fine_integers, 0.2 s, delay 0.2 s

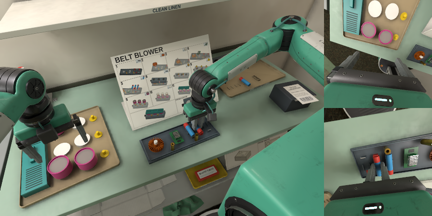R 446 -57 31, 0 0 -100, 14 99 0, 16. L 492 389 187, 0 0 -100, 0 -100 0, 110. Base. Camera 96 294 610, 62 -35 -70, -52 -85 -4
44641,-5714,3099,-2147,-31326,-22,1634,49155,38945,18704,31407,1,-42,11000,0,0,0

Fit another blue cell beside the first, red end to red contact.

44643,-5732,3034,-2142,-31293,34,2985,49125,38915,18746,31418,2,-20,11000,10,-7,0
